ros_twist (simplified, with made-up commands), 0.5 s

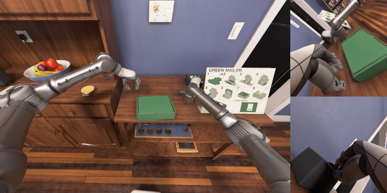R 909 -370 877, 67 -56 -50, 51 -15 85, 0, tips 18 46 133, 24 63 135, 7 62 135, -11 58 131. L 696 125 953, 15 -7 -99, -21 97 -10, 28, tips 15 -29 135, 25 -73 135, 6 -73 136, -11 -73 131. Base. Camera 166 6 1356, 74 5 -67, 7 -100 0

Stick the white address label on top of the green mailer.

right_twist: {linear: {x: -0.031, y: 0.023, z: 0.062}, angular: {x: 0.00, y: 0.00, z: 0.00}}
right_gripper: {position: 0.000}
right_thumb: {thumb_x: 0.000, thumb_y: 0.000, thumb_z: 0.000}
right_index: {index_x: 0.000, index_y: 0.000, index_z: 0.000}
right_middle: {middle_x: 0.000, middle_y: 0.000, middle_z: 0.000}
right_ring: {ring_x: 0.000, ring_y: -0.005, ring_z: -0.002}
left_twist: {linear: {x: 0.000, y: -0.001, z: 0.000}, angular: {x: 0.00, y: 0.00, z: 0.00}}
left_gripper: {position: 0.028}
left_thumb: {thumb_x: 0.000, thumb_y: 0.000, thumb_z: 0.000}
left_index: {index_x: 0.000, index_y: 0.000, index_z: 0.000}
left_middle: {middle_x: 0.000, middle_y: 0.000, middle_z: 0.000}
left_ring: {ring_x: 0.000, ring_y: 0.000, ring_z: 0.000}
cmd_vel: {linear: {x: 0.000, y: 0.000}, angular: {z: 0.000}}
